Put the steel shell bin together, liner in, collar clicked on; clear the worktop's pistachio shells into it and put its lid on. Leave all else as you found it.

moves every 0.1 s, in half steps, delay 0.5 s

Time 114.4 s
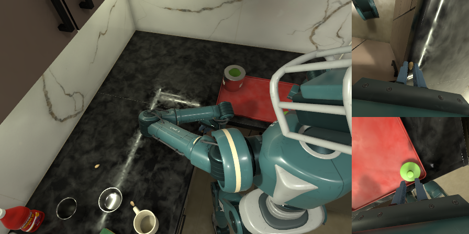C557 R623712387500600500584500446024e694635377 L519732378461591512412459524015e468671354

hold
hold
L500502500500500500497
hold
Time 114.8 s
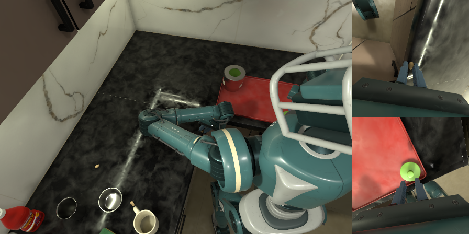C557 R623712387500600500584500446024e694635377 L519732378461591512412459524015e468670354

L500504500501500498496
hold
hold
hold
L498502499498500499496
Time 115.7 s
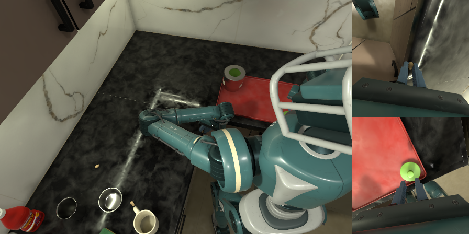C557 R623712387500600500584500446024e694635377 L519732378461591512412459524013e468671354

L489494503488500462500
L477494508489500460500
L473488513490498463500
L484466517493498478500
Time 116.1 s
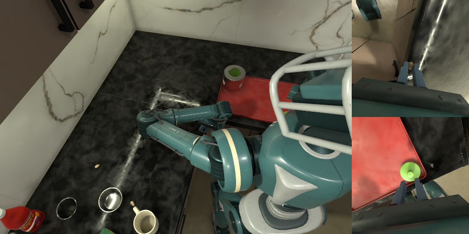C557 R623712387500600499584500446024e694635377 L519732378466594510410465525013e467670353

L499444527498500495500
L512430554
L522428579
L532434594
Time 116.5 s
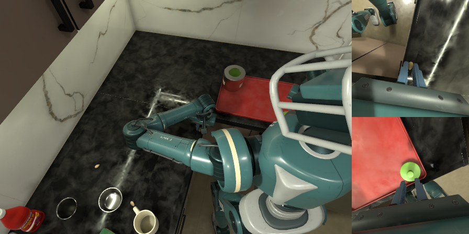C557 R623712387500600500584500446024e694635377 L515730379494600502404494527013e457665339

L543442599
L557454598e565478591
L568466594
L579478591
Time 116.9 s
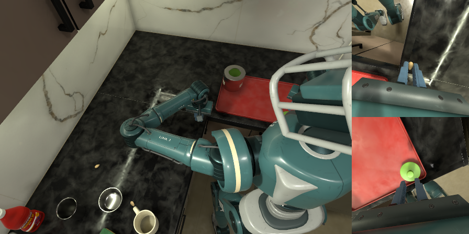C557 R623712387500600500584500446024e694635377 L516717388500600500404500527013e457661339

L584486589
L588492587
L590494586504500500500
L588496582
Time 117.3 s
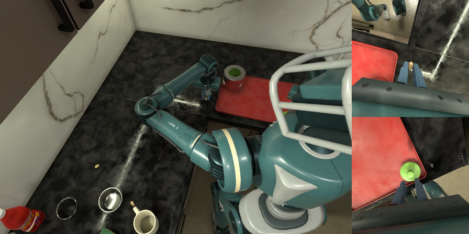C557 R623712387500600500584500446024e694635377 L527706410500600499404500526013e468657358

L582496580
L566496564
L545498544
L521500525
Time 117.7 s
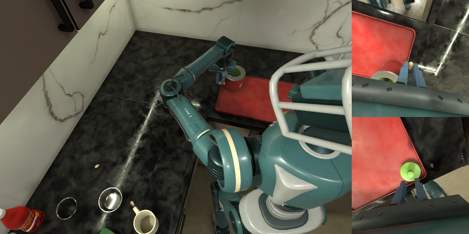C557 R623712387500600500584500446024e694635377 L546702429500600498404500527013e490655375

hold
L499502502
hold
hold
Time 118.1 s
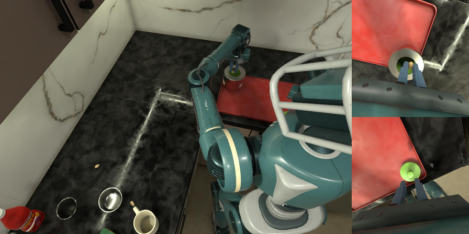C557 R623712387500600500584500446024e694635377 L562701444500600499404500527013e515652384

hold
L501528503
L503558504
L504572502
L502570501
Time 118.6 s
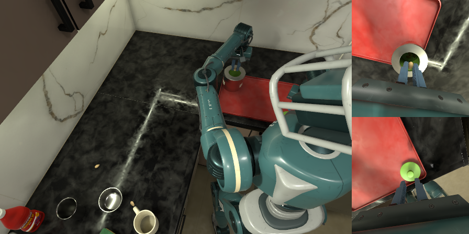C557 R623712387500600500584500446024e694635377 L564701446500600500404500527013e520652385

L500562500
L500548500
L500526500
hold
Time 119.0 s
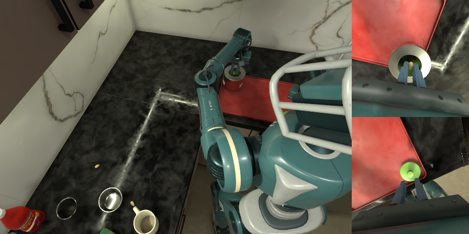C557 R623712387500600500584500446024e694635377 L564710447500600500404500527013e521655385

hold
L500500500500500500510
L500500500500500500504
hold
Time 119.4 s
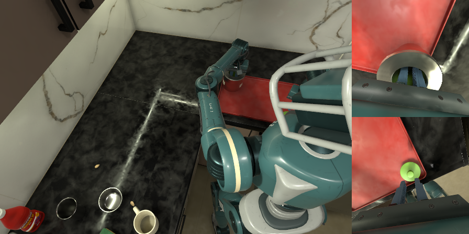C557 R623712387500600500584500446024e694635377 L564722447500600500404500527013e522661384

L500500500500500500497
hold
hold
L500500500500500500496
hold
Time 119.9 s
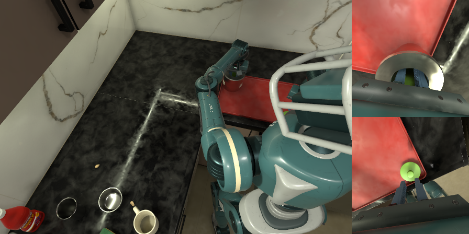C557 R623712387500600500584500446024e694635377 L564722447500600500404500527023e522662384

L500500500500500500497
hold
hold
hold
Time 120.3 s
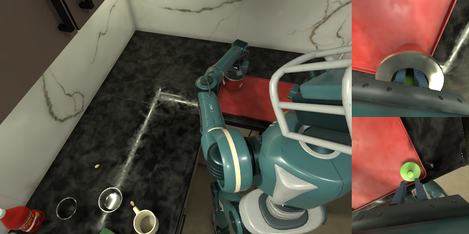C557 R623712387500600500584500446024e694635377 L564722447500600500404500527020e522662384

hold
L500468500
L500436500
L500420500
L497422496
L477440483
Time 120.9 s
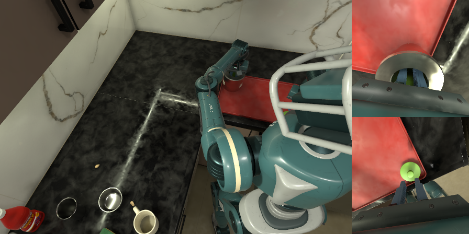C557 R623712387500600500584500446024e694635377 L564722447500600500404500527016e522662384

L453462469500502500500
L427484450498504499500
L407500435498504499500
L399512431498504499500
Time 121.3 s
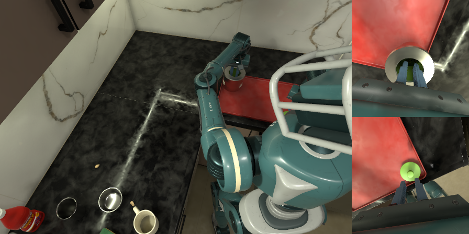C557 R623712387500600500584500446024e694635377 L564711447500600500404500527016e521656385

L397516430497504501500
L399516431499504502500
L399516431500504500500
L399516431498506499500
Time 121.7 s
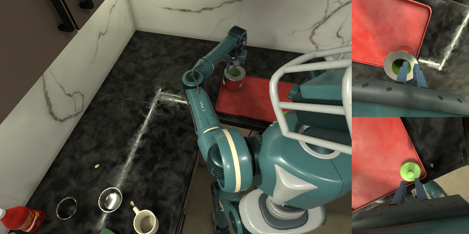C557 R623712387500600499584500446024e694635377 L555701440500600500404500528016e506652382

L399516431
L399516431498504499500
L399516431500504500500
L398516433499504502500
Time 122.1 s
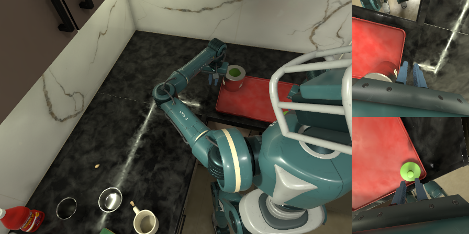C557 R623712387500600499584500446024e694635377 L532704425500600501405499531016e481655370

L398514433499504502500
L400514432498504499500
L399514433500504500500
L398514433499504502500
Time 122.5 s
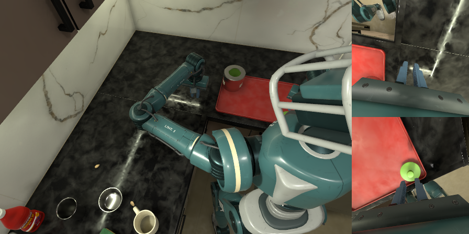C557 R623712387500600499584500446024e694635377 L509707409500600501406500534016e462657350

L398514433499504502500
L398516433500504500500
L398516433500504500500
L398514433500504500500
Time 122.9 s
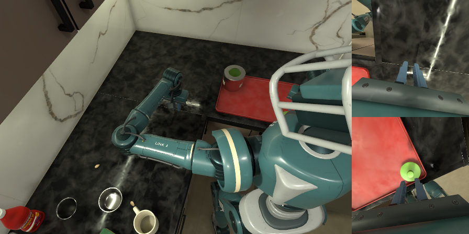C557 R623712387500600499584500446024e695635377 L487710394500600500407500537016e452656327

L399514433499504502500
L399514433499504502500e509490444
L398514433500504500500
L397514434502504501500
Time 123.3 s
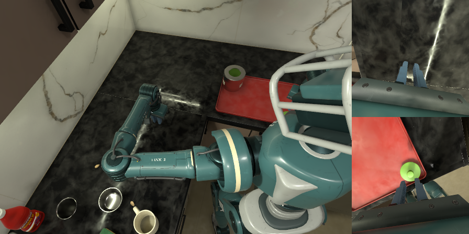C557 R623712387500600499584500446024e695635377 L464713379500600500408500540016e450652305

L398514433501504503500
L398514433499504502500
L398514433499504502500
L399514433499504502500e500506500
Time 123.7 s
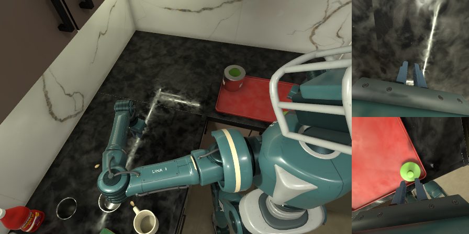C557 R623712387500600499584500446024e695635377 L441717363500600499410500543016e452649290

L406514439499504502500e496510512
L426510452499504502500e494510515
L448508466
L473504483
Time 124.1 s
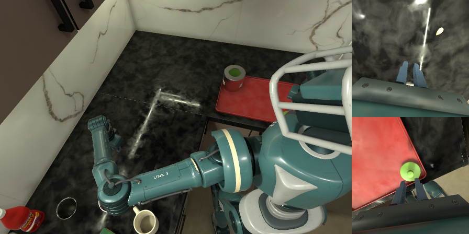C557 R623712387500600500584500446024e694636377 L418720348500600500411500545016e453647284

hold
L500500500500502500500
hold
hold
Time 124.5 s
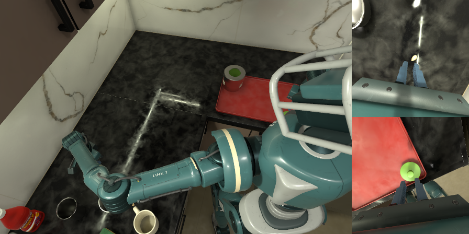C557 R623712387500600500584500446024e694635377 L399723335500600500412500548016e453648286

L506524510500500500508
L513544518500502500500
L509542514
L503528504
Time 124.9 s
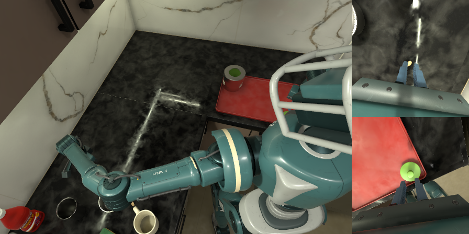C557 R623712387500600500584500446024e694635377 L395723332500600500413500549016e452649287

L500514500
hold
hold
L500502500500500500497
